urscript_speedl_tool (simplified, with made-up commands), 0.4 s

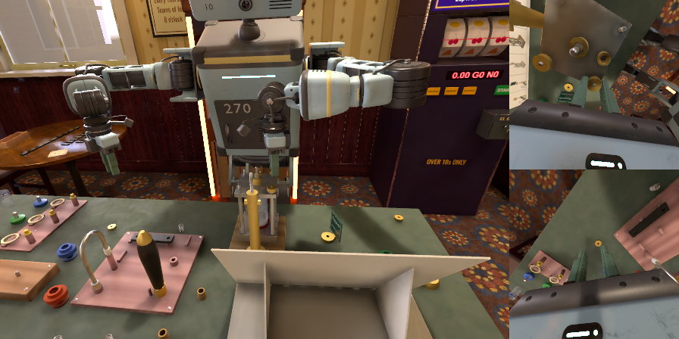R -466 383 758, 0 100 0, 78 0 -63, 26. L 39 377 699, 0 100 0, -7 0 100, 23. Base. Camera 1346, -2 47 88, 100 5 0

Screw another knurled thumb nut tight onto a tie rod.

right: speedl(in_tool([0.000, 0.000, 0.000, 0.00, 0.00, 0.00]), a=5)
right: rq_move(195)
left: speedl(in_tool([0.000, 0.000, 0.000, -0.01, 0.00, 0.06]), a=5)
left: rq_move(255)
set_base([0.000, 0.000, 0.000])
